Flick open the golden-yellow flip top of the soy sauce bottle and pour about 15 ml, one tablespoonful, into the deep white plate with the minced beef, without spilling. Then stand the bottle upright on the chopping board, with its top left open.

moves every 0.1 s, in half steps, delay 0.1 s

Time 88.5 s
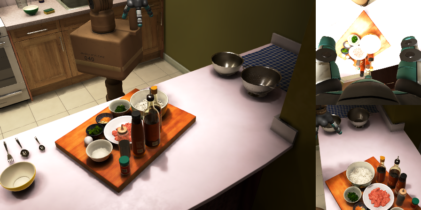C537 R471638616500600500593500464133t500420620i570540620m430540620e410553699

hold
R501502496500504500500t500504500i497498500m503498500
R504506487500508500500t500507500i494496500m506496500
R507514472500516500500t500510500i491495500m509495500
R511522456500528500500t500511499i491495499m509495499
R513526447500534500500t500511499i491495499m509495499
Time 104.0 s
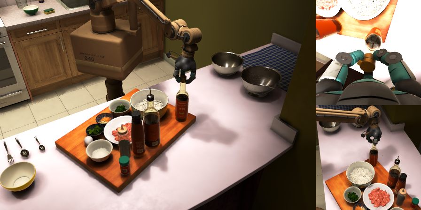C537 R526694560483598490586520547026t500478620i520511619m477513619e465610641

Rt499508496i493499496m508492494
Rt499508496i493499496m508492494
Rt499508496i493499496m508492495
Rt499508496i493498497m507492495
R498500500t499508496i493498497m507492495
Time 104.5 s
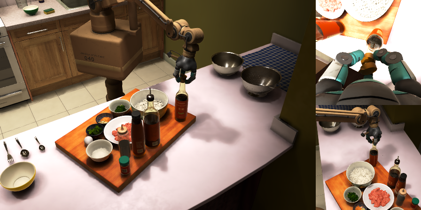C537 R526694560480597489585523547026t500478620i520512619m478513619e466611641

R496504499t500504498i496499499m504496498
Rt500499500i500500499m501500500
Ri501500500m499500500
hold
Rt500500499i501501500m499501500
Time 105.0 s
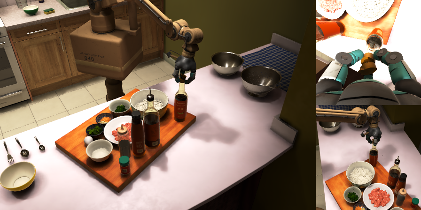C537 R526694560479597489585524547028t500477621i521512619m477513619e466611641

Rt500499500
Rt500495499i505503500m495503500
Rt500488499i509505500m492505500
Rt500484497i513508499m489506500
Rt500483497i514508499m490506500
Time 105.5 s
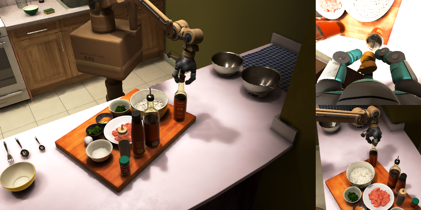C537 R526695560479597489585524547037t500472620i524514619m474515619e466611641

Rt500492499i507504500
Rt500499501i502501501m497502501
Rm500500501
Rt500503501
Rm502499500
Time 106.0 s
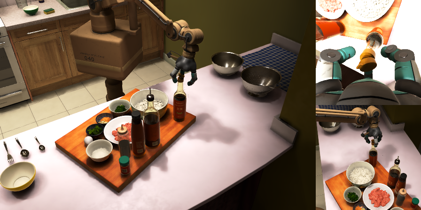C537 R526695560479597488585524547060t500460619i534520619m465520620e466611641

hold
hold
R497490509506500487500
R498480514512500476500
R503474516514500475500
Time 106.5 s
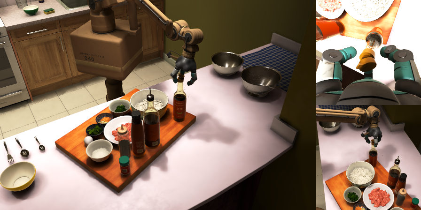C537 R526694560482598490586521547057t500462619i533519620m466520620e465609641

R510472512511500482500
R518472509508500486500
R520472509506500487500
R516474509506500487500
R516476511508500486500
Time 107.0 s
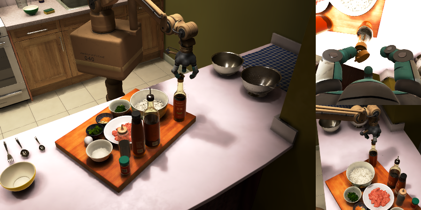C537 R529688563499600499588502548057t500462620i533519620m466520620e461603641

R518478513508500486500
R522484512508500486500
R522488512506500489500
R522492512505500491500
R523498514503500493500
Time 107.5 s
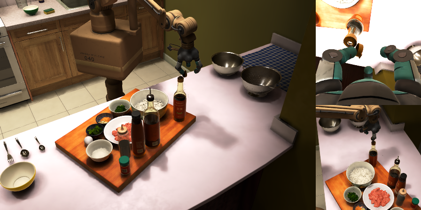C537 R534683566510599505587489548057t500462620i533519620m466520620e460601642

R523504514
R523510514
R520512513
R512508508
hold
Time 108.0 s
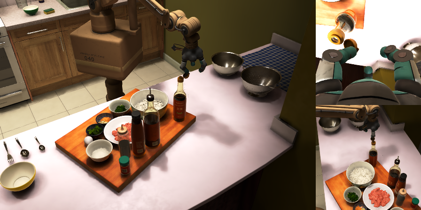C537 R540684570512599506587486548057t500462620i533519620m466520620e463603643

hold
R500494500496502501500
R502486502490506502500t500498500i502501500m499501500
R503478506482510501500t500494500i505503500m496502500
R501474506474514500500t500491500i507504500m493504500
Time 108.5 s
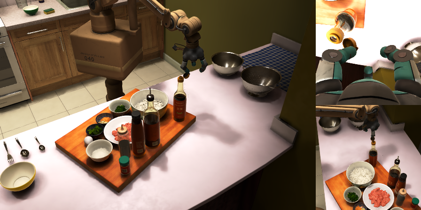C537 R541684570512599503588488547057t500461620i534519620m466520620e463601644

R499480506470516501500t500489500i509505500m491505500
R497490505468518503500t500489500i510506500m489506500
R497496505466520504500t500489500i511507500m489507500
R495496505466520502500t500488500i512507500m488507500
R495496505466518502500t500488500i512507500m488507500
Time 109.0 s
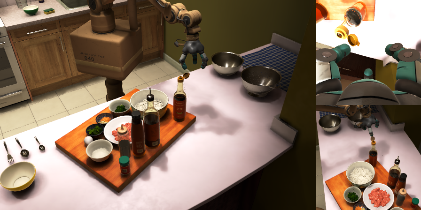C537 R541680571509597476594500535083t500447620i544526620m456526620e462591652

R493496505468518503500t500490500i510506500m490506500
R495496505468518503500
R497498505466518504500
R497500505466518504500
R495500505468518501500
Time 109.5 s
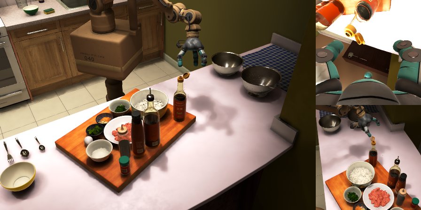C537 R539679572500585448598510517110t500435620i557533620m443533620e464587659

R495500505468518501500
R494500503466520502500
R497502505466520504500
R497504505468518503500
R497504505468518503500
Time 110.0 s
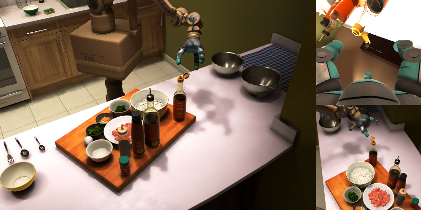C537 R538679572488566426599514497111t500434620i557533620m443533620e469590662

R496506503466520502500
R497506505466520502500
R497508505468518503500
R497506505468518503500
R496506503466518502500
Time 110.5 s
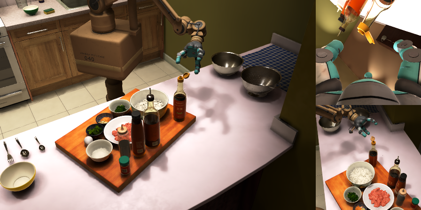C537 R537681573474542413597512477112t500434620i557533620m443533620e477600663

R496506503466520502500
R498508502468520503500
R499508504468518503500
R497506505470516503500
R496504503478512502500
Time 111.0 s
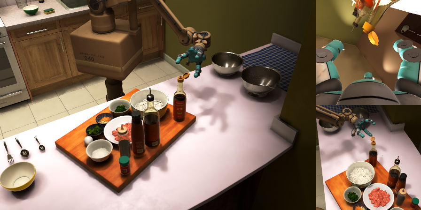C537 R537683574458515410591505459112t500434620i557533620m443533620e484615662

R496502501486508500500
hold
hold
hold
R500500500
hold
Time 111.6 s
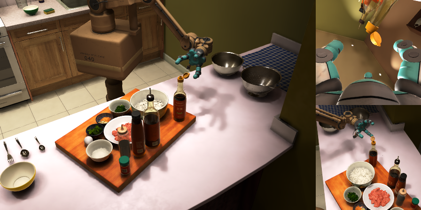C537 R536683574453504412588500453112t500434620i557533620m443533620e486622662

R502500498
hold
hold
R498500500
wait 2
R500504500
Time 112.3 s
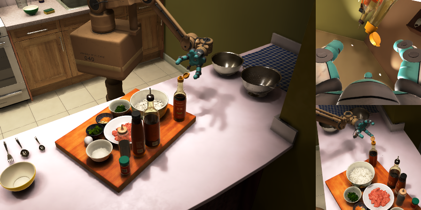C537 R536684574453505412588500453112t500434620i557533620m443533620e486623661

R500514500e500518500
R500526500e502530502
R500538500e500540500
R498544502e502546500
R498554502e502554500
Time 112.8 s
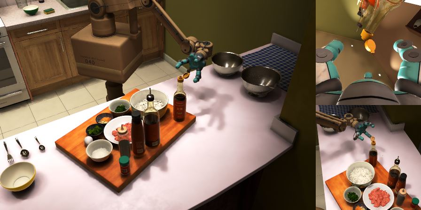C537 R536690574453505412588500453112t500434620i557533620m443533620e486628661

R500560500e504560499
R500556500e502558498
R498548500e500550500
R498546500e500548500
R500544500e500550500
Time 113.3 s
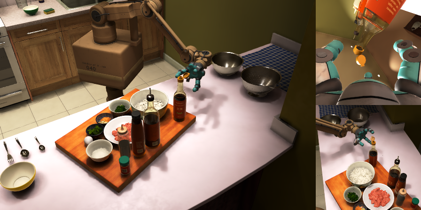C537 R536705574453504412588500453112t500434620i557533620m443533620e486642661

R500544500e500548500
R500548500e500550500
R498548500e500550500
R498546500e500550500
R500546500e500548500
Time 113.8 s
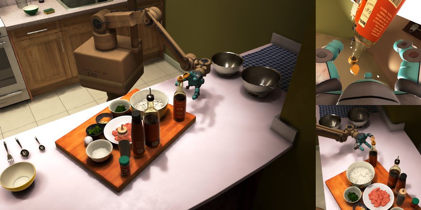C537 R536717574453505412588500453112t500434620i557533620m443533620e486655661

R500546502e500550500
R500546502e500548500
R498544500e500548500
R498544500e500546500
R498538500e500544500
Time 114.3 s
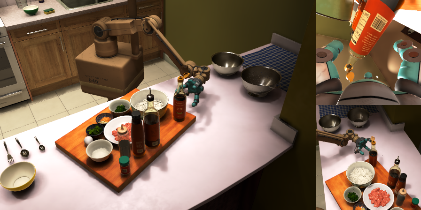C537 R536729574453505412588500453112t500434620i557533620m443533620e486667661

R500528500e498534500
R500516500
hold
hold
hold
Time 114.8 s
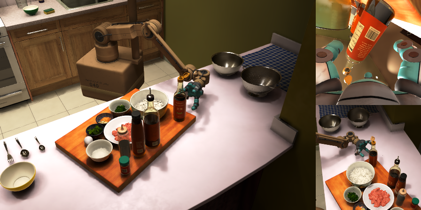C537 R536734574453505412588500453112t500434620i557533620m443533620e486674662

hold
hold
R492502489
R486504478
R477506461
R472506452
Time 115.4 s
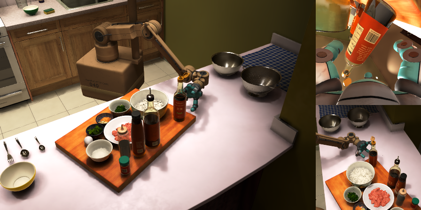C537 R535735571453505412588500453112t500434620i557533620m443533620e485674660

R472506452
R477504459
R482502467
R485500474
R492500487
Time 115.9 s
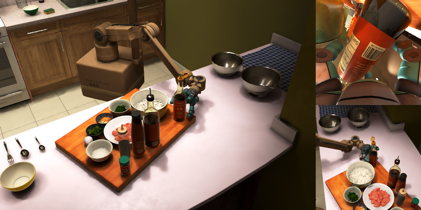C537 R529736560453505412588500453112t500434620i557533620m443533620e482676655

R495500497
hold
Rt500503500i498499500m502499500
R500498500t500506500i495497500m505497500
Rt500509500i492495500m507496500
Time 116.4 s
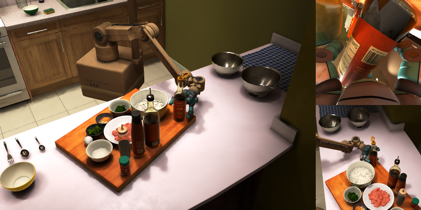C537 R528736559453505412588500453110t500435620i557533620m443533620e482676654

Rt500511500i491495500m509495500
Rt500511500i491495500m509495500
Rt500498500i490494500m509495500
Rt500500499i494497500
Rt500508499i491495499m508496499
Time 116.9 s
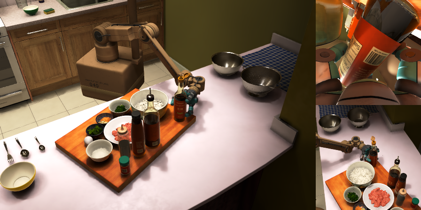C537 R528736559453505412588500453089t500443620i547527620m454527620e482676654

Rt500518497i482489495m517490495
Rt500524495i475485491m523487491
hold
Rt500527493i475486489m522487490
Rm521488491
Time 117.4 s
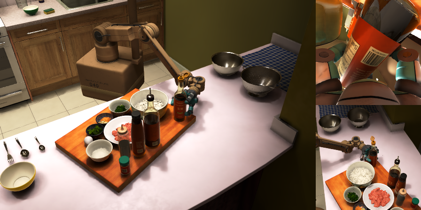C537 R528736559453505412588500453077t500444619i540523619m461522618e482676654

Ri477487490
hold
hold
hold
R500498502
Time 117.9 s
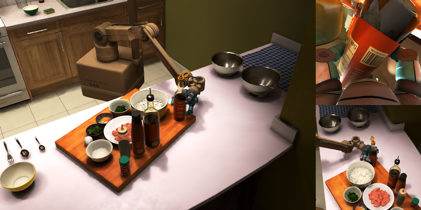C537 R528736559453505412588500453075t500444619i539522619m463522618e482676654

hold
hold
R502486500
R501476496500502500500
R498470490501506492500
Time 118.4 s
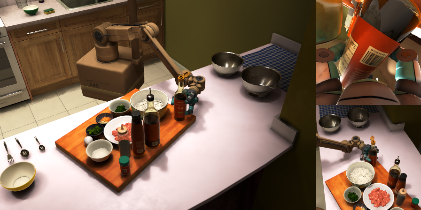C537 R528735559453505412588500453074t500444619i538522618m463521618e482675654

R493470485503512483500
R488478480506516477500
R486486478506518473500
R486490476507520470500
R486490476507520470500
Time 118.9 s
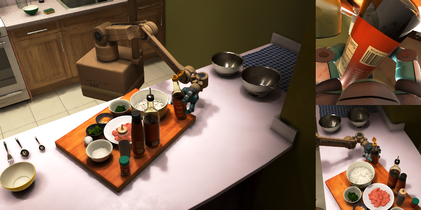C537 R526731554444517419580486442074t500444619i538522618m463521618e480673652

R484492476507520470500
R484494476507518470500
R484496476507518470500
R484498476507518470500
R484500478506518473500
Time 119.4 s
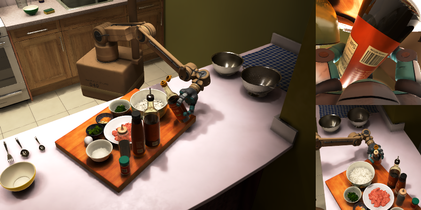C537 R523730547438538431562470428074t500444619i537522618m463521618e477673648

R484500478506518473500
R486502480507518472500
R486504478507518472500
R486508478506516473500
R484508478506516473500
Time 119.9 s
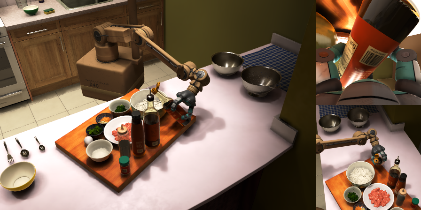C537 R519732541440557444540461417074t500444619i537521618m463521618e474676643

R484508480507518472500
R484508480507518472500
R484508480506516473500
R487508482506516475500
R490504488505512481500
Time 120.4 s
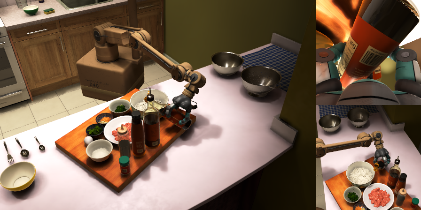C537 R515736535448573456517458411074t500443619i537521618m463521618e470679638

R492502491504508487500
hold
hold
R501494504500500498500
hold
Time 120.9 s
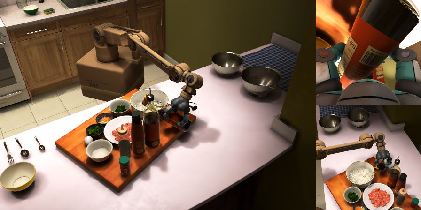C537 R514737533452578460509459409074t500443619i537521618m463521618e468681636

hold
hold
hold
R498496500500500498500
R496500499499502494500
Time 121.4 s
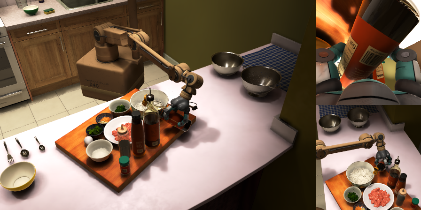C537 R514737534453578460509459409074t500443619i537521618m463521618e468680636

R493504497498502488500
R494508499499500484500
R494508499499500482500
R494508499497500480500
R492510499497500482500
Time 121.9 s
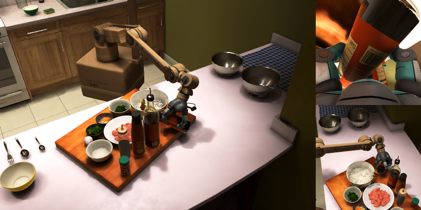C537 R513741532462583459503456410074t500443619i537521618m463521618e465673635

R492510501499500482500
R494508501499500484500
R496506499497500484500
R496504501498500486500
R496502503500500488500
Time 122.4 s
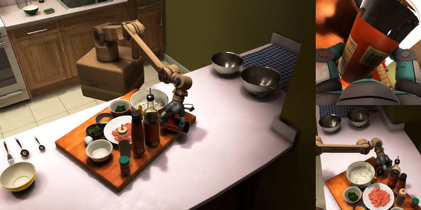C537 R512744532474586456496454411074t500443619i537521618m463521618e462665636

R497502505500500490500
R497502505499500492500
R499500504499500492500
R499498504t500530493i479488490m520489491
R498496502501500496500
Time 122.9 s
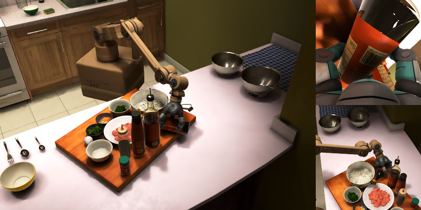C537 R511746532481587455492453412074t500443619i537521618m463521618e460662636

R500496502
hold
hold
hold
hold
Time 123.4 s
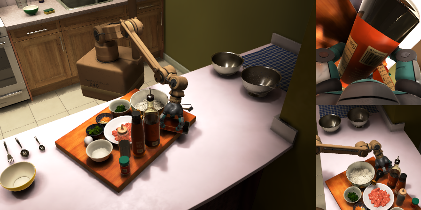C537 R511747532482588456492454412073t500443619i537521618m463521618e459661636

hold
R498492502
hold
hold
R499494504
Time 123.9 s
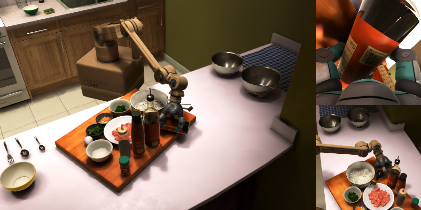C537 R511746532482588456492454412073t500443619i537521618m463521618e459661636

hold
R498494502
hold
hold
hold
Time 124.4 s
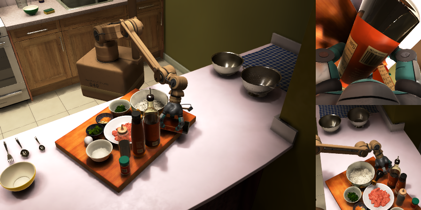C537 R511746532482588456492454412073t500443619i537521618m463521618e459661636

hold
hold
hold
hold
hold
